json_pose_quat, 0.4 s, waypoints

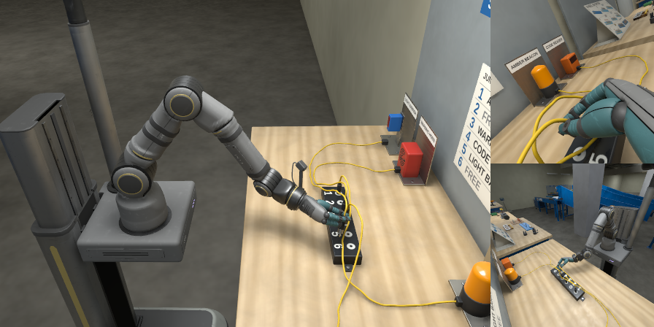R 610 -70 95, 93 16 -34, 16 -99 -2, 0, tips 12 37 105, 13 50 106, 5 37 63. Base. Camera 416 -850 773, -6 83 -55, 100 4 -4
{"arm": {"position": [0.610, -0.070, 0.095], "rotation": [0.054, -0.817, -0.063, -0.571], "gripper": 0.000, "thumb": [0.012, 0.037, 0.105], "index": [0.013, 0.050, 0.106], "middle": [0.005, 0.037, 0.063]}, "base": [0.000, 0.000, 0.000]}

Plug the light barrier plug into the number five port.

{"arm": {"position": [0.596, -0.069, 0.103], "thumb": [0.013, 0.042, 0.103], "index": [0.014, 0.041, 0.104], "middle": [0.005, 0.037, 0.060]}}
